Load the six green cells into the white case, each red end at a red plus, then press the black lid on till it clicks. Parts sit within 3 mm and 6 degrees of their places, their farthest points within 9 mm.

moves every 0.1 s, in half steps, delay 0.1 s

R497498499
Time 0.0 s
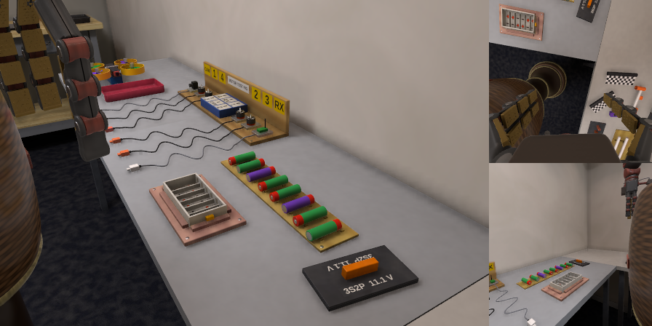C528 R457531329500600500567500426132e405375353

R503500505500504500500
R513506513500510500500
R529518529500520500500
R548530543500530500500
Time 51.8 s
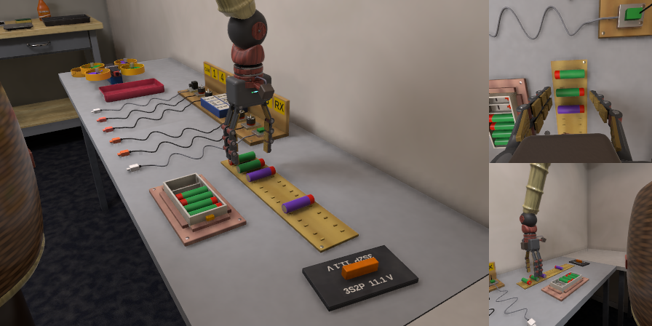C528 R499599458500600499587500549083e454441425

hold
hold
R500512496
R500524496503500501500
R499524494
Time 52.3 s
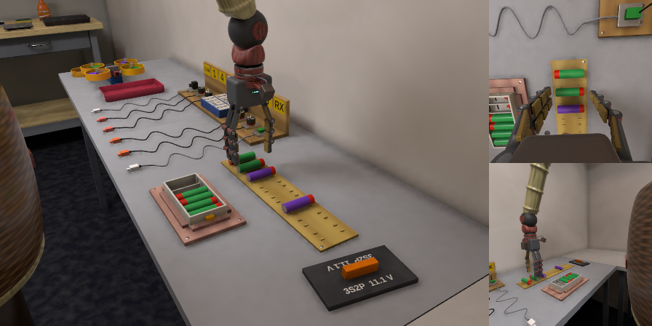C528 R499600458500600499587500549083e454442425

R501512497502498499500
R498504497
hold
hold
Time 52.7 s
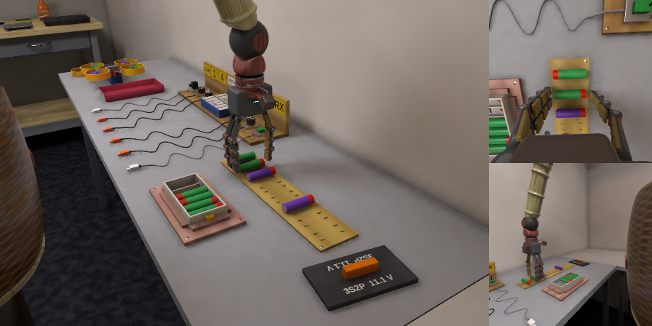C528 R500604457500600501587500550083e455445425

R499496498500500500480
R499498498
hold
hold
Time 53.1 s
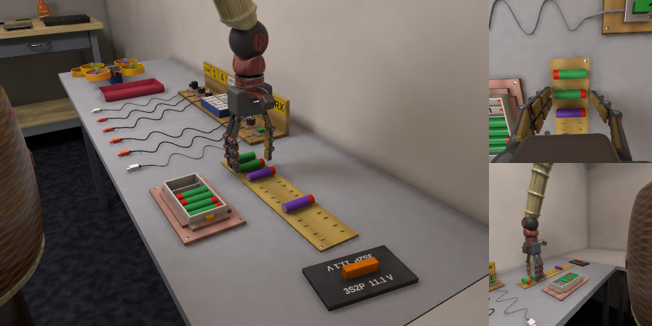C528 R500604457500600501587500550083e455445425

hold
hold
hold
hold
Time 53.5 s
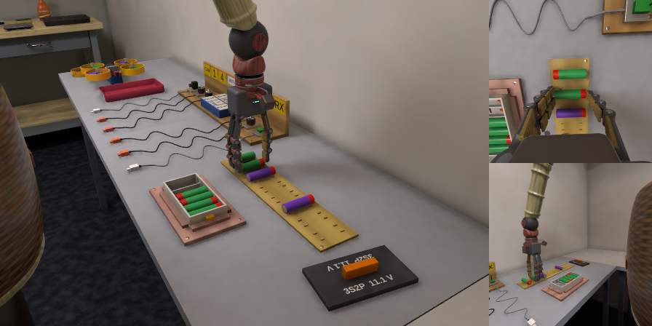C528 R500604457500600501587500550070e455445425

hold
R499496498500500500493
R499488498500500500504
R499474498
R495456496
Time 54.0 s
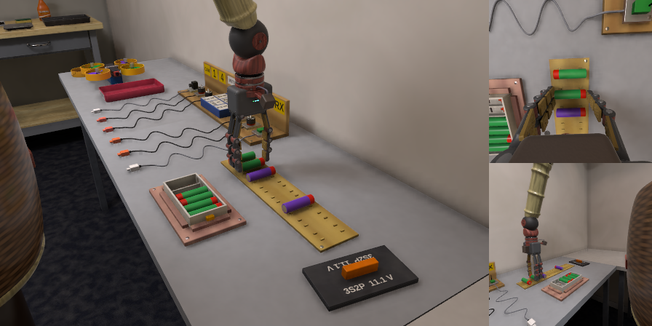C528 R500603457500600501587500550069e455445425

R487438490
R470438474
R445458452
R424480437
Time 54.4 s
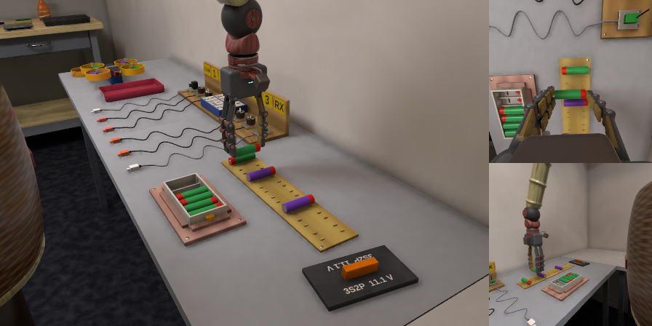C528 R495592454500600501587499550069e451434422

R418490431
R414496429
R414498429
R422502435
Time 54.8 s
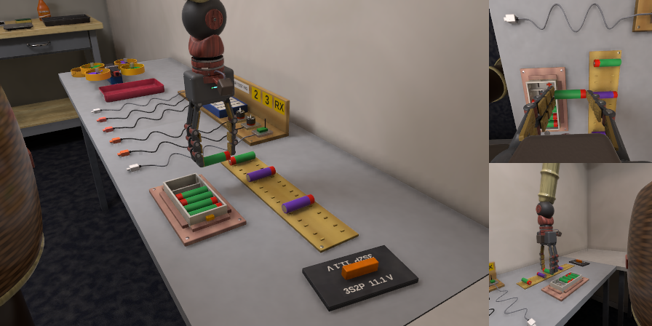C528 R475591437501600501587499550069e445423415

R432506443
R452512459
R475516478
R493514493
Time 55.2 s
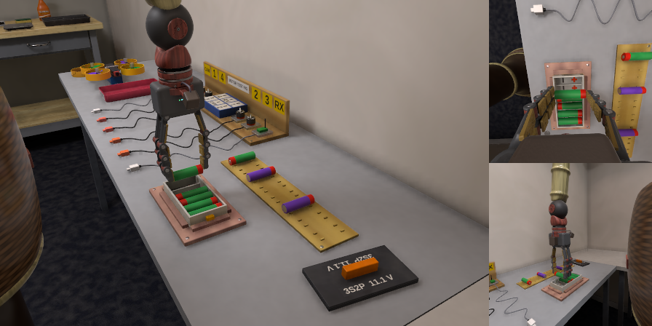C528 R465593428500600501587499550069e443422413

hold
R499498498
hold
hold
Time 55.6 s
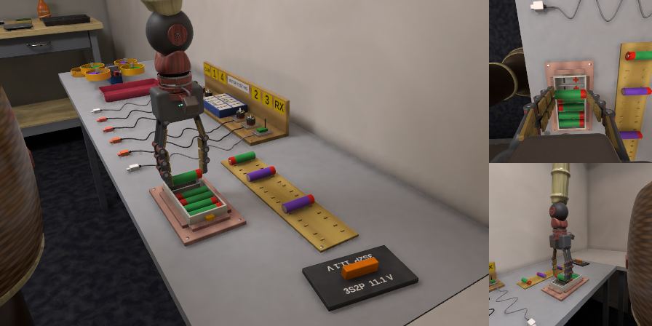C528 R464595428500600500587500550069e444424413

hold
hold
hold
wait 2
R499502498
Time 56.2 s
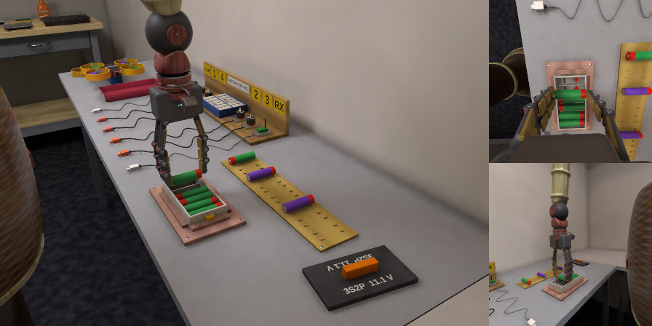C528 R464595428500600500587500550069e444424413

R500508500
R500512500
R499514498
R498516497
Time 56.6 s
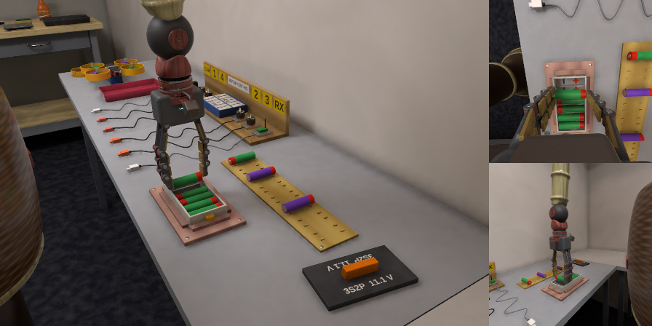C528 R464598428500600500587500550069e445427414

R499516498499502498514
hold
R499510498500500500500
hold
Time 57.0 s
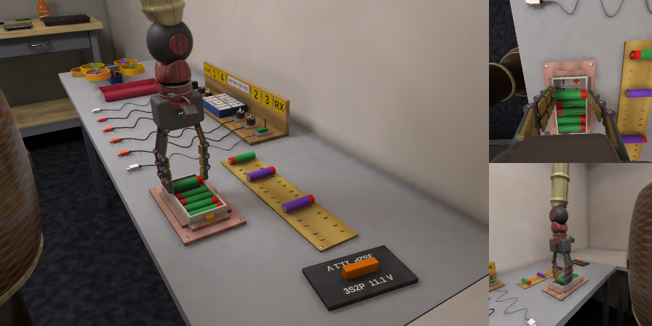C528 R464599428500600500587500549072e446428415

hold
hold
R498490497
R497472499
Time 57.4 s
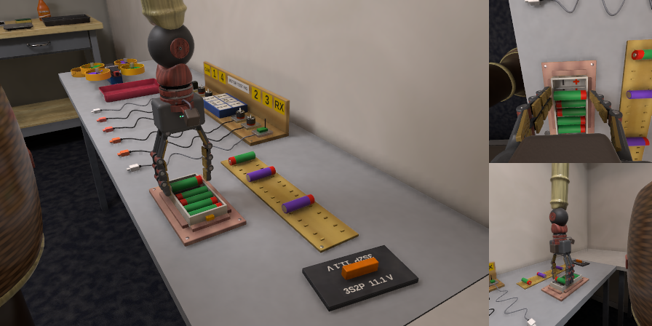C528 R465600428500600500587500549083e446429415

R498456501
R500466500
R499486498
hold
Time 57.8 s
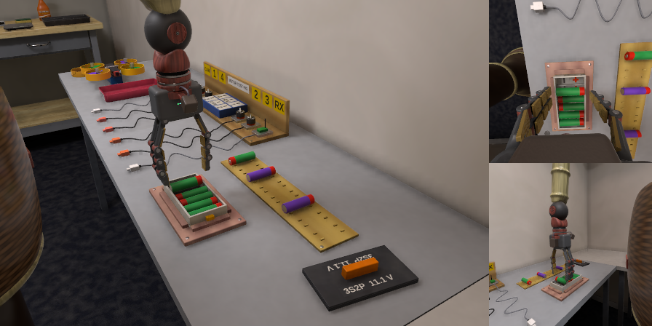C528 R464594428500600500587500549083e444423414

R500498500500500500460
R499496498500500500460
R498496497500500500460
hold
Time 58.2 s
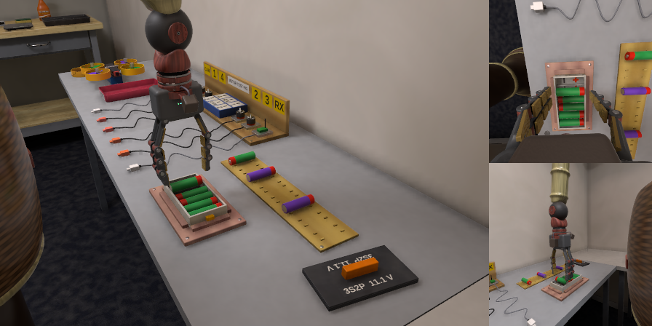C528 R464594428500600500587500549083e444423414

hold
hold
hold
hold
R500498500500500500460
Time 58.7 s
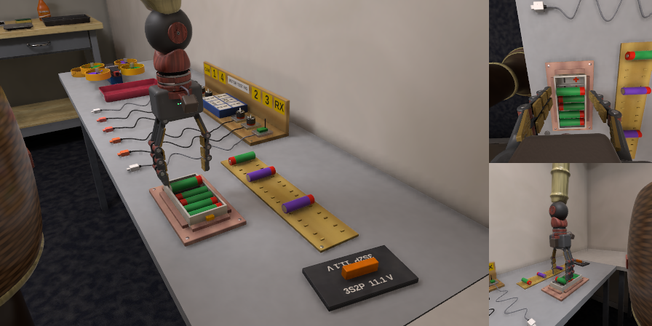C528 R464594428500600500587500549079e444423414

hold
R499496498
hold
hold
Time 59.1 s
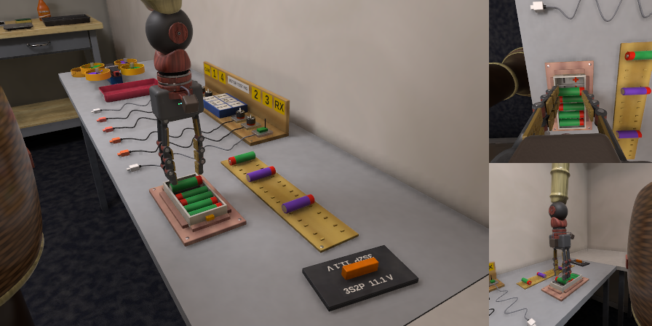C528 R464594428500600500587500549045e444423414

hold
R499500498
R499510498
R499520498
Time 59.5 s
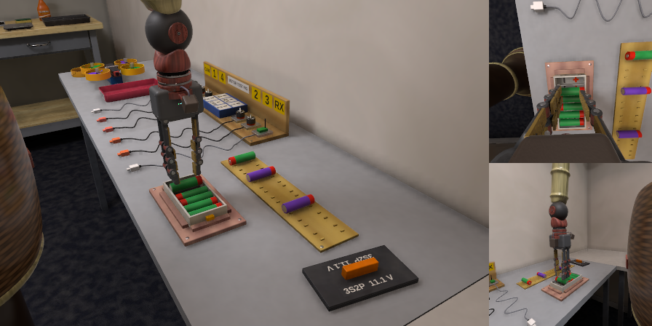C528 R464594428500600500587500549039e444424414

R499528498
R496530498
R496536498
R496536498
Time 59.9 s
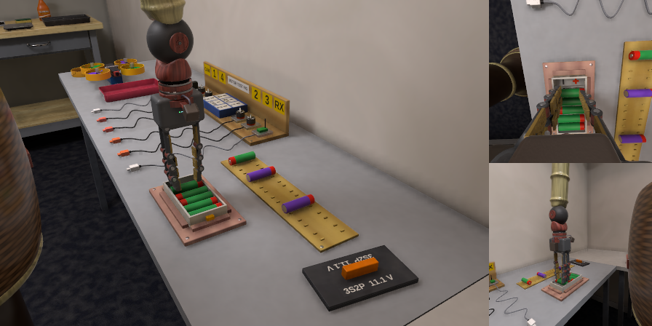C528 R465599428500600500587500549039e446427415

R496526498
hold
hold
R495506496501500502503
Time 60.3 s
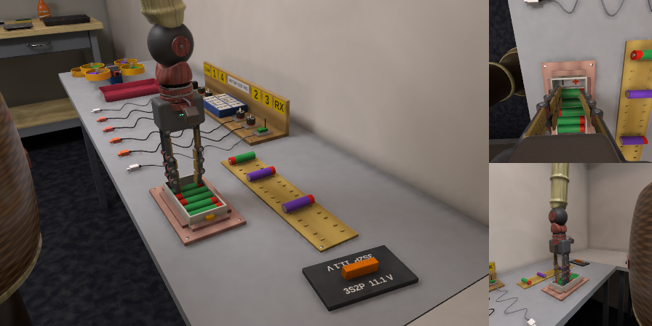C528 R465600428501600499587500549040e446429416

R496488498
R498476501
R505470509502500499540
R521474530502500499540
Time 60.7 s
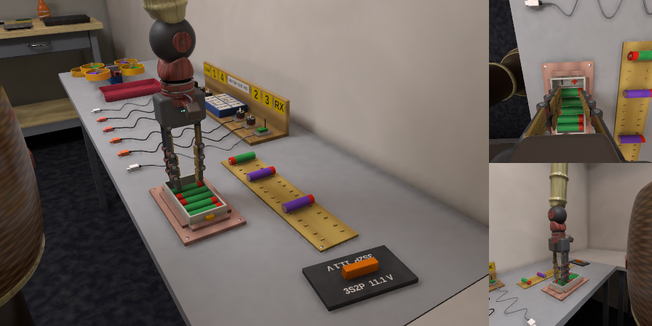C528 R465597429500600500587500549043e445427415

R541482555500500500537
R555490574
R559498581
R562498582
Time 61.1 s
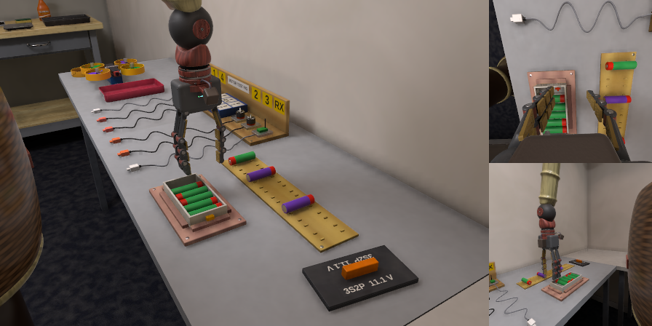C528 R474595442500600499587500549076e445427419

R559496581
R557496578
R555498574
R547504561
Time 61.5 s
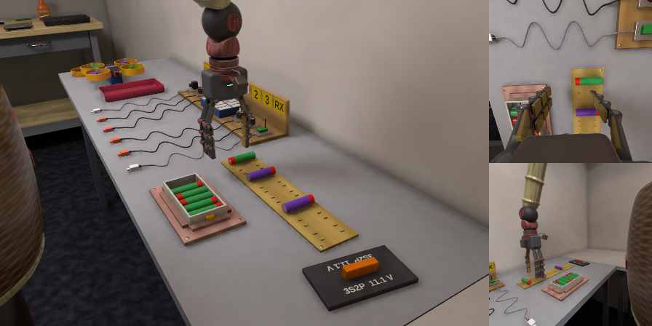C528 R487595459500600499587501549083e447433426

R534512545
R519516523
R507516507
R499508498
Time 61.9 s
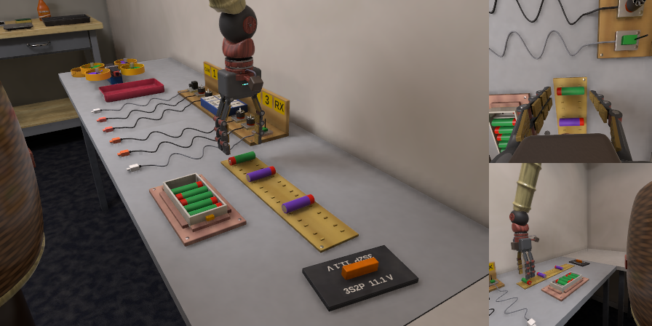C528 R494598468500600499587501549083e449441430

hold
hold
hold
R501512497
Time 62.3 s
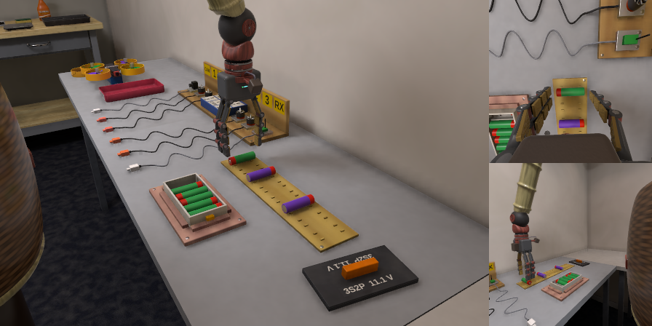C528 R494599468500600500587500549083e449442431

R500524496
R499524494
R500514496503500501480
hold
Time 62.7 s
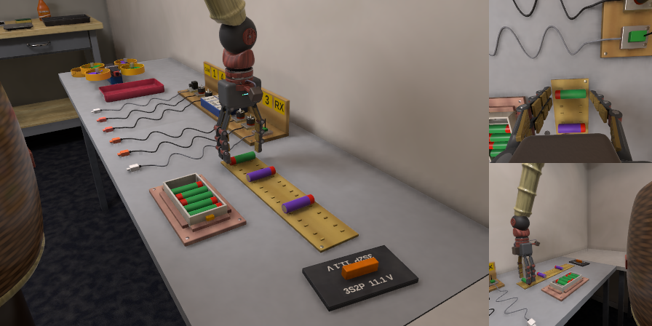C528 R494604468500600500587500549083e450446431

hold
R499496498
hold
hold
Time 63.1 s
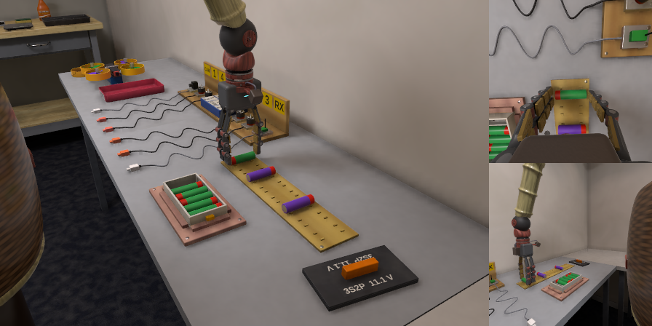C528 R494604468500600501587500549072e451446431

hold
hold
R499494498500498500493
R499482498500498500504
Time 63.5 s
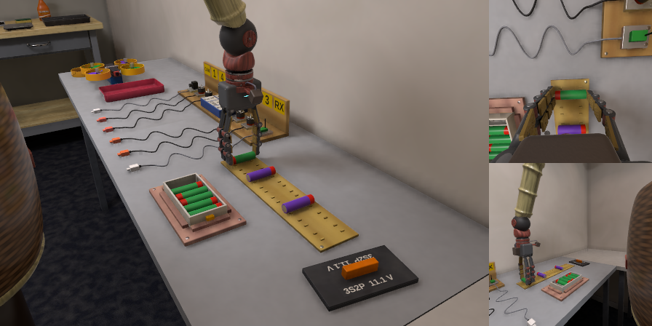C528 R494604468500600500587500549069e451446431

R499466498
R498454497500502500500
R496452493500506500500
R490458487500516500500
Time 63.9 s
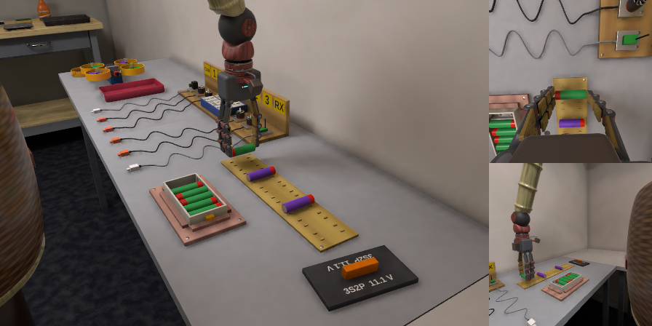C528 R493596467500600501588500548069e449439429

R484468482500530500500
R479478478498550501500
R478484476498566501500
R477488474500574500500
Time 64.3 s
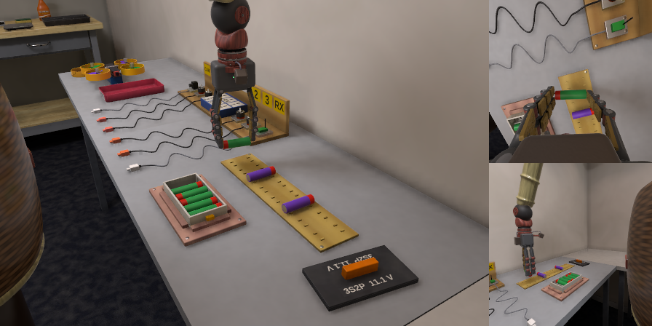C528 R489591463500600500599500515069e447433427

R475492471500576500500
R474494469500578500500
R473496472500578500500
R474496474500578500500
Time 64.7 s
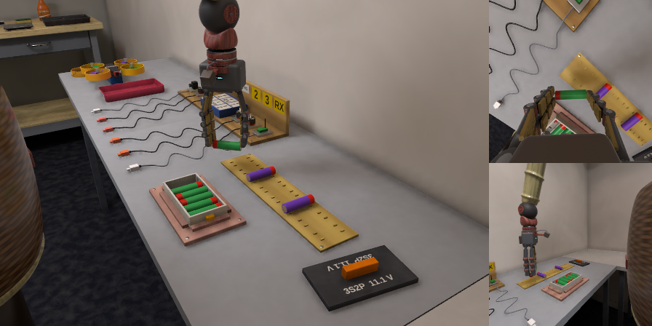C528 R485591458501600500594499465069e445430425

R473496472499578503500
R475496471499578503500
R475496471500578500500
R473498472500578500500
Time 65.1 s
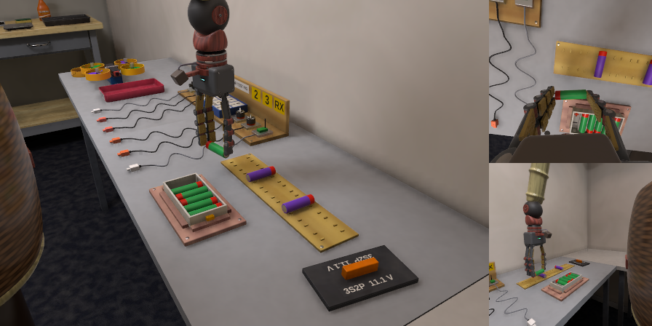C528 R479591452500600500553500415069e444427423

R473496472500580500500
R475496471500580500500
R473496472498578501500
R473498472498578501500
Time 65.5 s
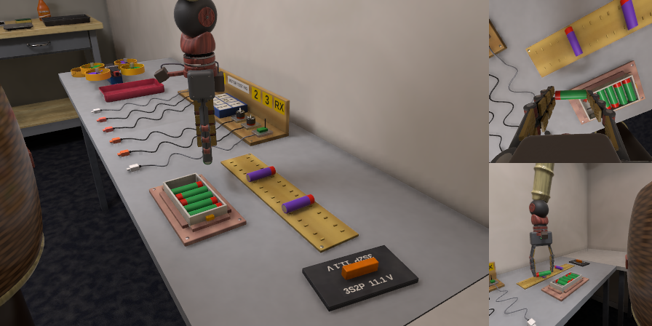C528 R474591446500600500503500400069e443425421

R474498474500578500500
R475498471500578500500
R472498470500578500500
R476498472500574500500
